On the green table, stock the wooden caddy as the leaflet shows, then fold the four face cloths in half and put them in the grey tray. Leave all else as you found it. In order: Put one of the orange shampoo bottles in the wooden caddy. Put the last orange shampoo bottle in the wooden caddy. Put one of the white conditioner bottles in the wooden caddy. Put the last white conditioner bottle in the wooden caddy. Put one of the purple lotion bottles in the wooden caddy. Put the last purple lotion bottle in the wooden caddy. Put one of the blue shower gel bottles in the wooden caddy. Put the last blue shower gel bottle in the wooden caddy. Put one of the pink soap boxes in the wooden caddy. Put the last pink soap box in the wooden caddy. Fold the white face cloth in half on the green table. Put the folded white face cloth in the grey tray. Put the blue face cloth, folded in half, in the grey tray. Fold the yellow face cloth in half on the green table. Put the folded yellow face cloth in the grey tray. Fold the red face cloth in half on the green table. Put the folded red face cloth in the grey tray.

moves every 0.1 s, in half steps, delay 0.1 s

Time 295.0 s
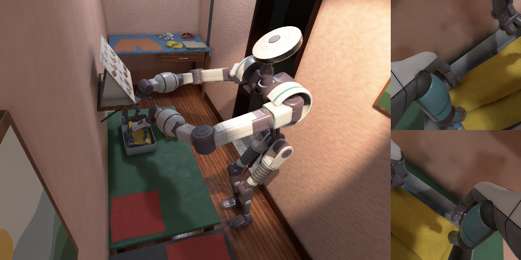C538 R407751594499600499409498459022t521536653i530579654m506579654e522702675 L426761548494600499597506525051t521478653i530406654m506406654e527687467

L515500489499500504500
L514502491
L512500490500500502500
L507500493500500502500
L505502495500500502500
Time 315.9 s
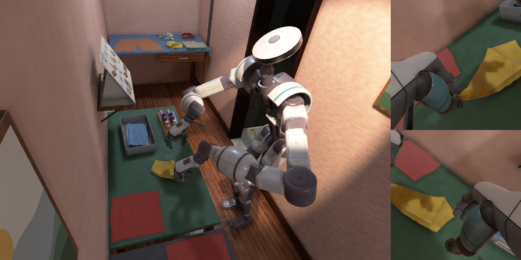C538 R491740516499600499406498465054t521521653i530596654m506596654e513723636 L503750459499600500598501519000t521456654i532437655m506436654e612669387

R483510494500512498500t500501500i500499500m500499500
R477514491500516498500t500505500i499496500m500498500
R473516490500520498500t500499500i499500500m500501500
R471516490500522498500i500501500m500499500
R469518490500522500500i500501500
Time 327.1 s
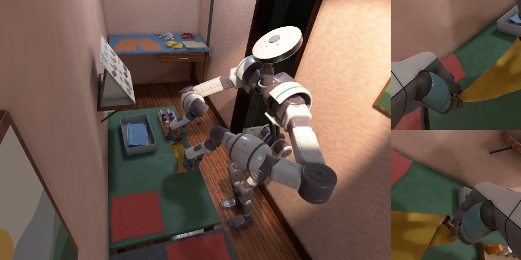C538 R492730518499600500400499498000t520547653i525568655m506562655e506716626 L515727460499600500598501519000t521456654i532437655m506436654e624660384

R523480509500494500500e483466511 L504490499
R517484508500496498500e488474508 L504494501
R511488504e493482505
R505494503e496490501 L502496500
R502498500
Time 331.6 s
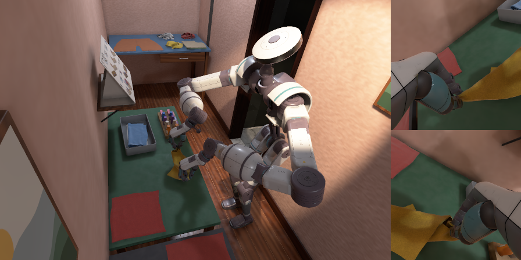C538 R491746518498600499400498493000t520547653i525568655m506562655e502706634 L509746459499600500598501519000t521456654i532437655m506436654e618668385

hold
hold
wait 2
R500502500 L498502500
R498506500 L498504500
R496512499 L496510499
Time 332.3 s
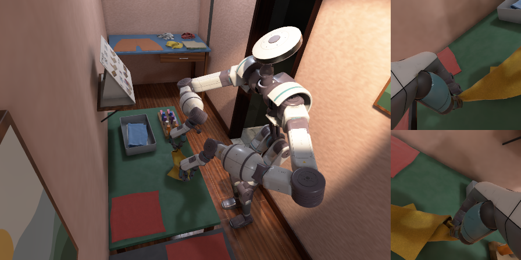C538 R491747518499600499400499493000t520547653i525568655m506562655e502706634 L509747459499600500598501519000t521456654i532437655m506436654e619668385

R496516499 L494514499
R494522499 L494518499
R492528498 L492522498e489500502
R490530498 L493524496
R491530496 L491524496
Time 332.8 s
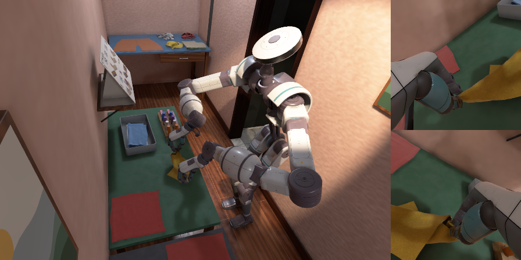C538 R490753518499600500400499493000t520547653i525568655m506562655e504708634 L508751458499600500598501519000t521456654i532437655m506436654e617669386

R493530496 L490526498
R492530498e504506501 L490526498
R490528498e502504500 L490524498
R490526498e504506499 L492522498
R494526499e504508499 L493520496
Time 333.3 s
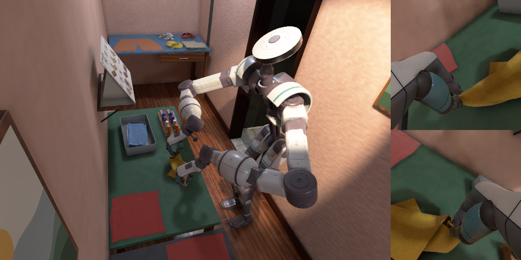C538 R487761517499600500400499493000t520547653i525568655m506562655e505710635 L505758458499600500598501519000t521456654i532437655m506436654e614672387

R494520499 L495516497
R496514499 L496512499
R498506498 L498504502500500502500
L500502500
R500502500
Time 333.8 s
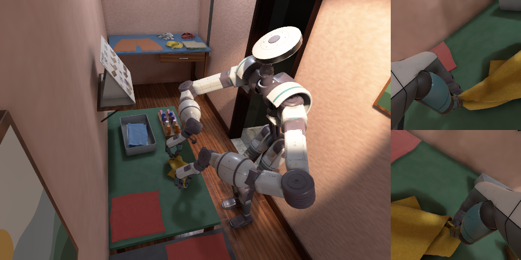C538 R486765517499600500400499493000t520547653i525568655m506562655e506712634 L504761457498600500598502520000t521456654i532437655m506436654e613673387

hold
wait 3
Rt504525490i504480492m501494496
Rt502506496i504497497m500509499
Rt500484500i503516501m500524501
Rt499476501i501520500m500528502
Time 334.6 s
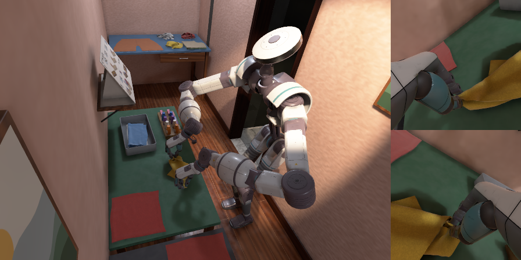C538 R486765517499600500400499493000t522547653i529568655m506564653e506712635 L504762457498600500598502519000t521456654i532437655m506436654e613673387

Rt499475501i501520499m500519500
Rt500488500i500513499m500510499
Ri500506500
Rm500502500
hold
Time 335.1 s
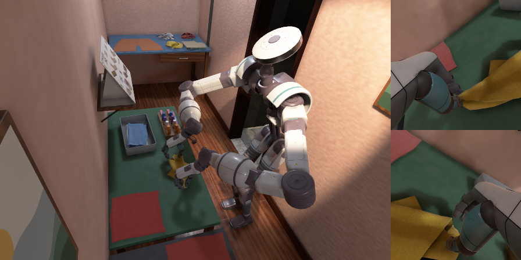C538 R486765517499600500400499493050t521522653i530593655m506593654e506712635 L504762457498600500598502519000t521456654i532437655m506436654e613673387

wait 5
R500498500
R500494500
R500488502
R499482504
R500476502500502500500
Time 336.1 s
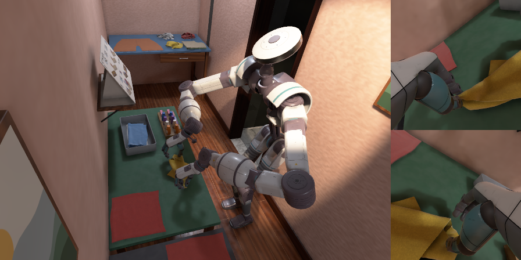C538 R486763517499600500400499493050t521522653i530593655m506593654e506712635 L504762457498600500598502519000t521456654i532437655m506436654e613673387

R504472501
R510470500500504500500
R515472497502506502500
R522476494502508502500e492496478
R526480491502508502500
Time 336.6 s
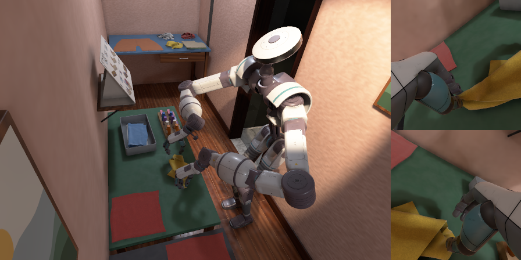C538 R488756517498600500400498497050t521522653i530593655m506593654e505710633 L504762457498600500598502519000t521456654i532437655m506436654e613673387

R526480491502508502500
R526482491500510502500
R524482491500508502500
R520484492502506500500
R515488495502506500500
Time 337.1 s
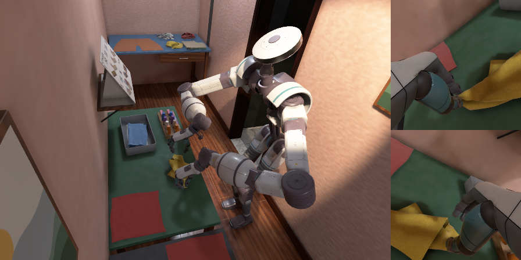C538 R495751515496600499400496504050t521522653i530593655m506593654e504712627 L504762457498600500598502519000t521456654i532437655m506436654e613673387

R511492496
hold
hold
R500500500
hold
hold
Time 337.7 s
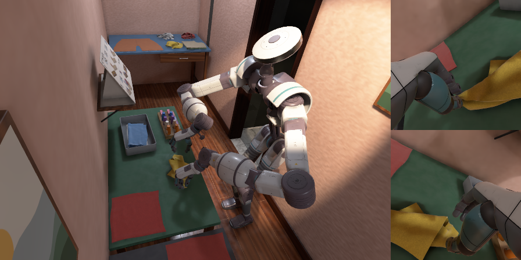C538 R497749514496600500400496507050t521522653i530593655m506593654e503712624 L504762457498600500598502519000t521456654i532437655m506436654e613673387

R503502496500502502500t500504500i500496499m500497500
R507506495t500505500i500494499m500496500
R514512491501502504500t500505500i500495500m500496500
R519516486501504506500t500500501i500501500m500501500e501508474
R524522481500504508500t500506500i500498500m500498500e499506465
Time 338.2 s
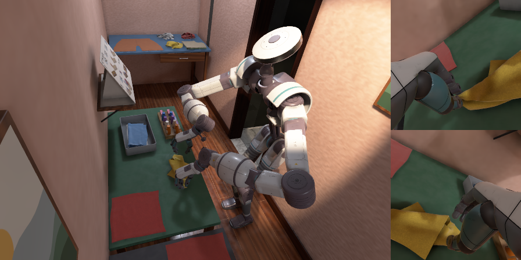C538 R499751512493600500401493508041t521527653i530588654m506589654e504714622 L504761457498600500598502519000t521456654i532437655m506436654e613673387

R527526477502504511500t500501500i500499500m500499500e486484458
R530526475502504511500t500503499i500499500m500499500e470452447
R527524477502506509500t500508498i500496499m500498499e462430439
R527526479502506509500t500499500i500500501m500498500e465430433
R526524481502504509500t500497501i500501501e473436431
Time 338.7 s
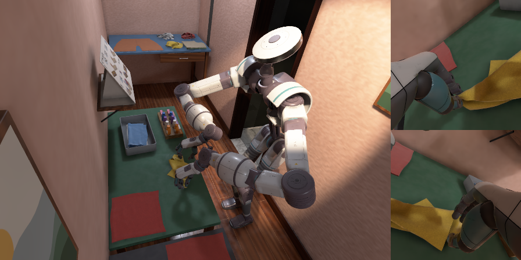C538 R506758506484599502402484513032t522533652i530585654m506588654e499706609 L504762457498600500598502519000t521456654i532437655m506436654e613673387

R522518482501504506500m500500501e480446439
R517514487501504504500e488458449
R512510492e493474464
R507504495e496484479
R504504499500500500500e500494490
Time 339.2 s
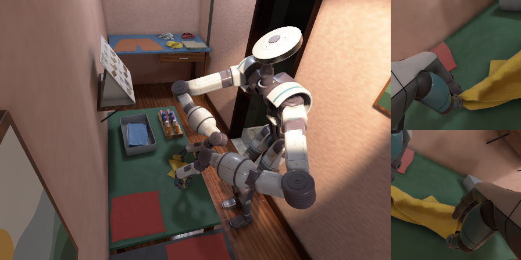C538 R511762503478598503404478515038t521529653i530587655m506587655e494693594 L504762457498600500598502519000t521456654i532437655m506436654e613673387

hold
hold
hold
hold
R498506500501500504500t500499500i500501500m500501500e499488487
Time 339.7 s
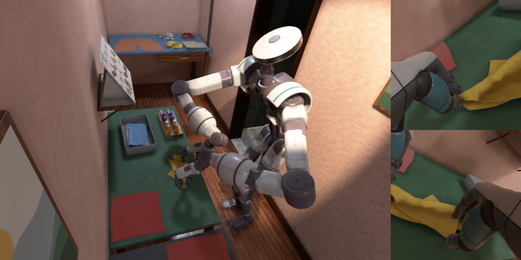C538 R511762503478598503404478515038t521529653i530587655m506587655e494692593 L504762457498600500598502519000t521456654i532437655m506436654e613673387

R498512502502500509500t500497500i500503500m500502500e495478473
R498516500502500511500e497474465
R500520500502500511500e499476463
R500516500e501486474
R502518502502500502500e502502488
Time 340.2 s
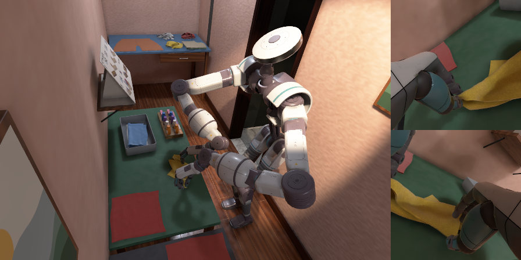C538 R510766503470595504406470515043t521526653i530590655m506589655e493687587 L504761457498600500598502520000t521456654i532437655m506436654e613673387

R500516502
R500510500
R500510500
R500510500
hold
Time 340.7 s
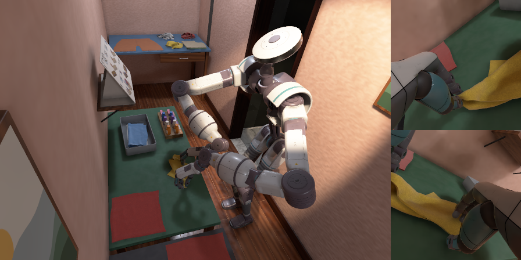C538 R511768503470595504406470515041t521528653i530590655m506589655e493688585 L504761457498600500598502519000t521456654i532437655m506436654e613673387

hold
Rt501497501
hold
Rt501500501i500497500m500498500 L498500500
R496506501t500504500i500494500m500495500
R493506503i500494500m500495500
R489506502t500505500i500494500m500495500
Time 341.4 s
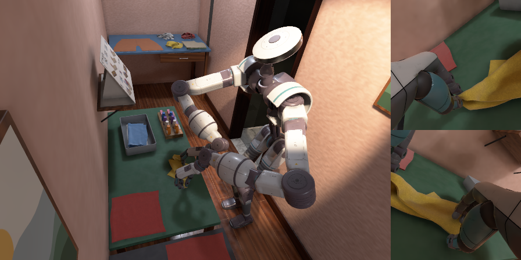C538 R511768503471596504406470515036t521529653i530586655m506586655e493688586 L504762457498600500598502519000t521456654i532437655m506436654e613673387

R489506502t500505500i500494500m500495500
R491506502t500505500i500494500m500495500
R491506502t500505500i500493500m500495500
R491506502t500505500i500493500m500495500
R491506502t500505500i500493500m500495500
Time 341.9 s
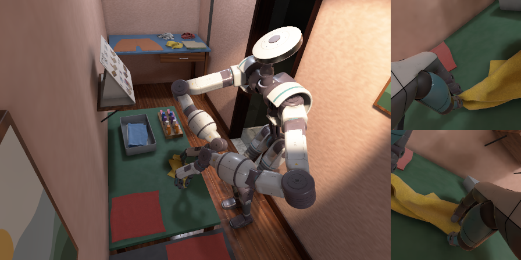C538 R509769503470595504406470515021t521535653i530576655m506578655e493687586 L504761457498600500598502519000t521456654i532437655m506436654e613673387

R491504502t500506500i500493500m500495500
R492504500t500506500i500493500m500494500
R494502501t500506500i500492499m500494500
R494500501t501506500i500492499m500494500
R494498501t501507500i500493499m500494500
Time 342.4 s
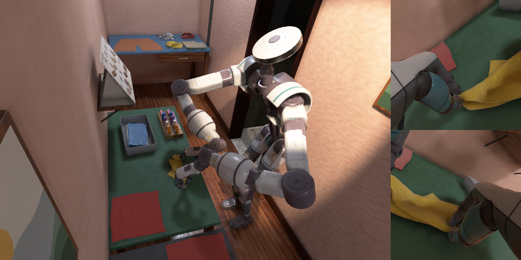C538 R507769503470595505406470515005t521542654i530566655m506570655e493687587 L504762457498600500598502519000t521456654i532437655m506436654e613673387

R494498501t500507500m500494500
R494498501t500508499m500494499
R494498501t501511497i500494498m500497499
Rt503523492i499487495m500494497e498492500
R500500502t504533487i498480491m500491495
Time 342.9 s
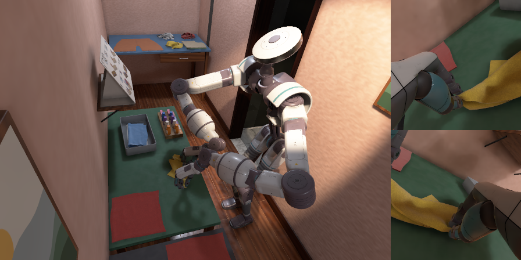C538 R506768504470595505406470515000t521545655i530563655m506562655e493686588 L504761457498600500598502519000t521456654i532437655m506436654e613673387

R500498500t504535486i498478490m501491495
hold
Rt505528488i498483492
hold
hold
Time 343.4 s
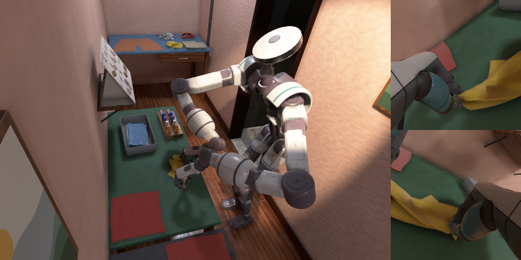C538 R506768504470595505406470515000t519551653i529559654m507561654e492685588 L504762457498600500598502519000t521456654i532437655m506436654e613673387

hold
hold
hold
Rt507528488
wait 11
R500498500t507527488
R500494500t506516493i500496498m500501498
R498488502t504491499i501515501m499521503
R496480501t504471501i501531501m499534503
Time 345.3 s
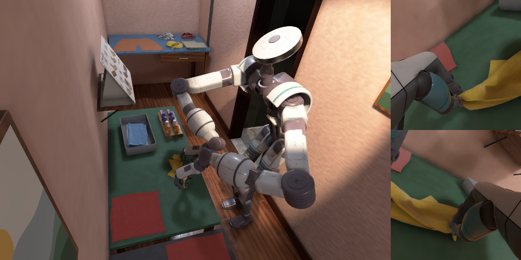C538 R506767504470595505406470515000t518552651i529563654m506567654e492685588 L504762457498600500598502519000t521456654i532437655m506436654e613673387

R495472505499500496500t504470502i501533500m500526501
R493470507499498494500t501478501m500514498e491474523
R490472510500498490500m500505499e490470529
R489476514499498487500m500503499
R487480516499496487500
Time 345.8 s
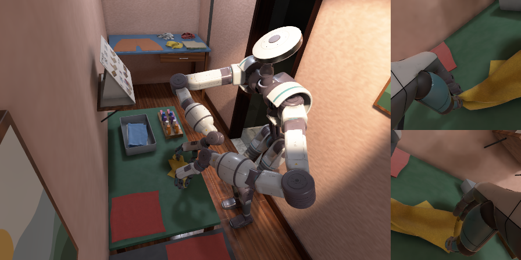C538 R504760506475597504404475514054t522521653i530596654m506595655e491680593 L504761457498600500598502519000t521456654i532437655m506436654e613673387

R487480516499496487500
R487480516499496485500
R487480516499496485500
R487480516497496487500
R489480514497496487500e497476542
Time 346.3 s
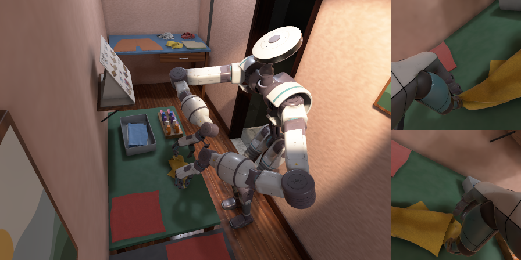C538 R501755510487599502401487510055t522520653i530596654m506596654e489675605 L504762457498600500598502519000t521456654i532437655m506436654e613673387

R487482516499498487500
R487482514499498487500
R489484512498496489500
R492486511498496491500
R494492507499498494500
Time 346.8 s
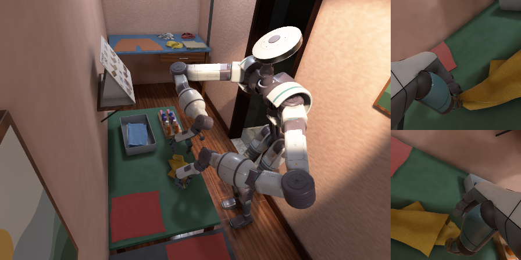C538 R498750513498600500400498507055t522520653i530596654m506596654e489670616 L504762457498600500598502519000t521456654i532437655m506436654e613673387

R497496504
R498498500500500498500
R498498500
hold
hold
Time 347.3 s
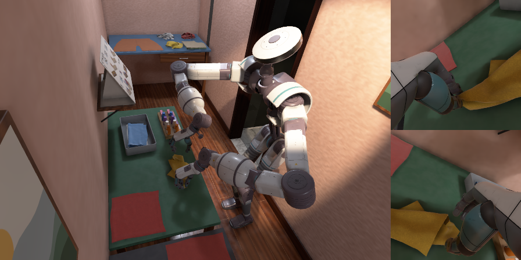C538 R498749514501600500400501507055t522520653i530596654m506596654e489669619 L504762457498600500598502519000t521456654i532437655m506436654e613673387

L500496502
L500492500
L502484500
L504474503
L504464503
L504458503
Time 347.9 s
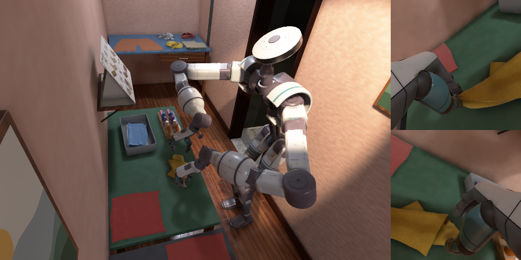C538 R498749514501600500400501507055t522520653i530596654m506596654e489669619 L504758457498600500598502519000t521456654i532437655m506436654e614672387

L504450503
L503442505e503472496
L503438505
L505438505500500498500
L505438503
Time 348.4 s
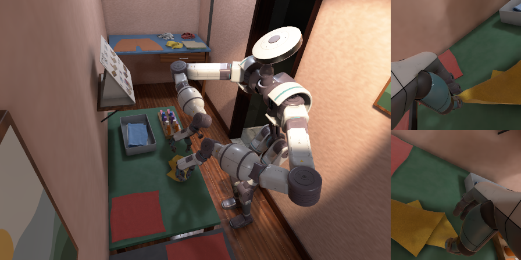C538 R498749514501600500400501507055t522520653i530596654m506596654e489669619 L505744459498600500598502519000t521456654i532437655m506436654e616667386

L505436505
L503436505
L503438505e500474500
L503436507e500470498
L503436507
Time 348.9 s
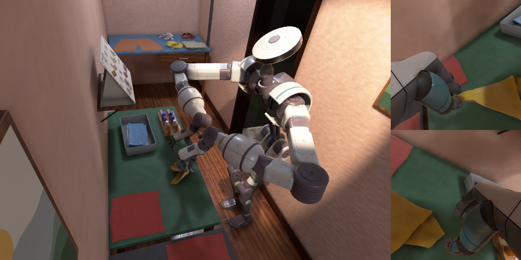C538 R498749514501600500400501507055t522520653i530596654m506596654e489669619 L507727460498600500598501520000t521456654i532437655m506436654e617661385

L503440505
L503440505
L503444505
L503448505
L501454504
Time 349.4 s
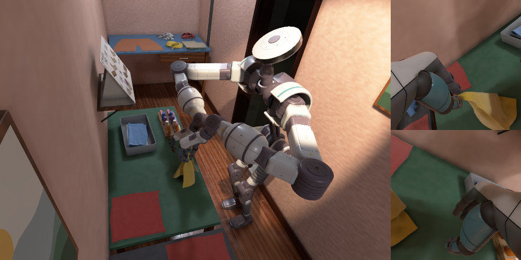C538 R498749514501600500400501507055t522520653i530596654m506596654e489669619 L508710461498600500598501520000t521456654i532437655m506436654e618655385

L501460504e496480501
L501464504
L502470502
L502478502
L500482500
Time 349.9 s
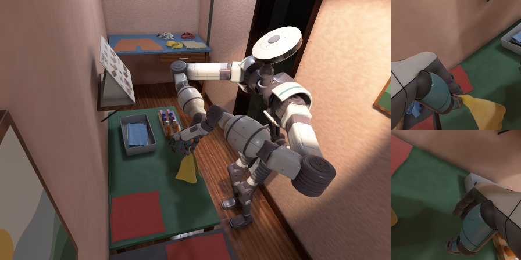C538 R498749514501600500400501507055t522520653i530596654m506596654e489669619 L508700462498600500598501519000t521456654i532437655m506436654e617651385

L500488500
L500492500
hold
hold
hold
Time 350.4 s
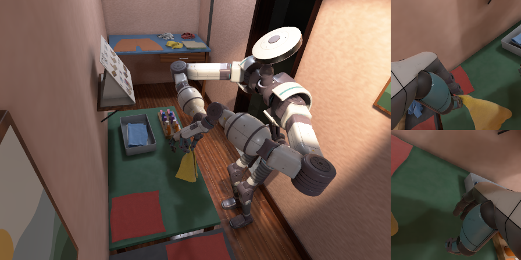C538 R498749514501600500400501507055t522520653i530596654m506596654e489669619 L508696463499600500598501520000t521456654i532437655m506436654e617650385

hold
hold
hold
hold
hold
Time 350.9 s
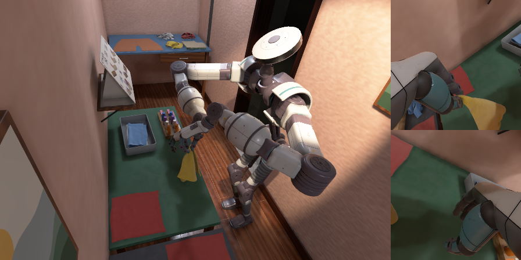C538 R498749514501600500400501507055t522520653i530596654m506596654e489669619 L508697463499600500598501520000t521456654i532437655m506436654e617650385

hold
hold
hold
hold
hold
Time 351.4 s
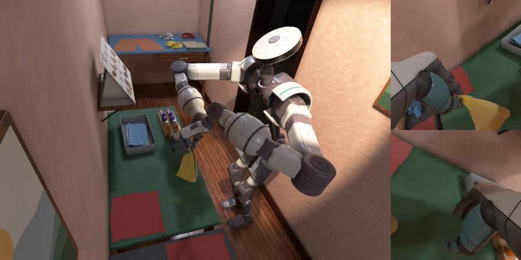C538 R498749514501600500400501507055t522520653i530596654m506596654e489669619 L508697463499600500598501519000t521456654i532437655m506436654e617650385

hold
hold
hold
hold
hold
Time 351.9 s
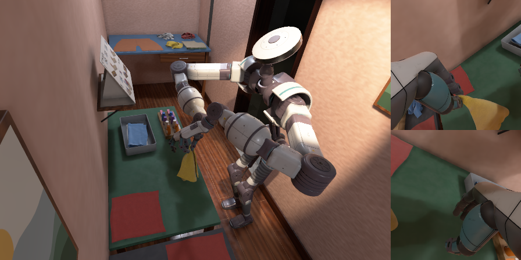C538 R498749514501600500400501507055t522520653i530596654m506596654e489669619 L508697463499600500598501519000t521456654i532437655m506436654e617650385

hold
hold
hold
hold
hold
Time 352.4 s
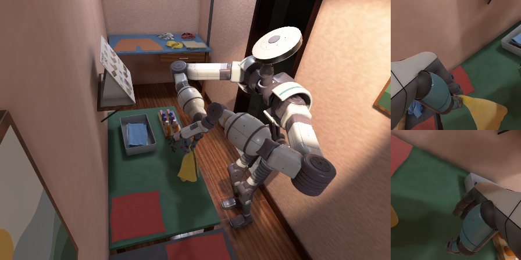C538 R498749514501600500400501507055t522520653i530596654m506596654e489669619 L508697463499600500598501520000t521456654i532437655m506436654e617650385

hold
hold
hold
hold
hold
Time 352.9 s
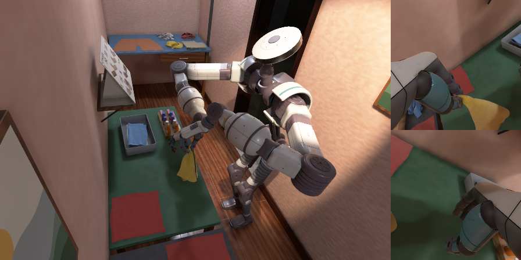C538 R498749514501600500400501507055t522520653i530596654m506596654e489669619 L508697463499600500598501520000t521456654i532437655m506436654e617650385

hold
hold
hold
hold
hold
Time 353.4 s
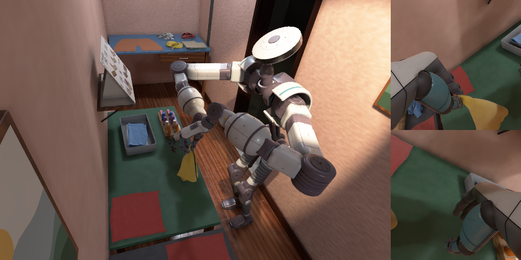C538 R498749514501600500400501507055t522520653i530596654m506596654e489669619 L508697463499600500598501519000t521456654i532437655m506436654e617650385

hold
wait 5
R502500498t500497500i500503500m500503500
R503500496498498500500t500493500i500507500m500507500
R503500495494496501500t500490500i500509500m500509500
R506500493492494500500
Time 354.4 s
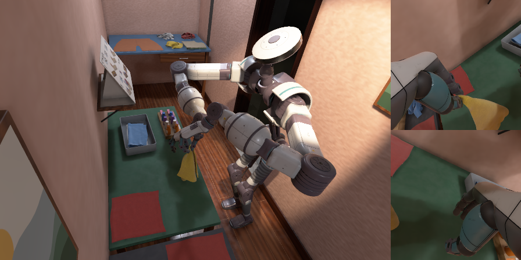C538 R498749514501600499400501506062t522517653i530599654m506600654e489669619 L508697463499600500598501520000t521456654i532437655m506436654e617650385

R508500491490490500500e503498517
R506500489488490500500e504498521
R506498489486490499500
R508500489488490498500
R509500488488490498500
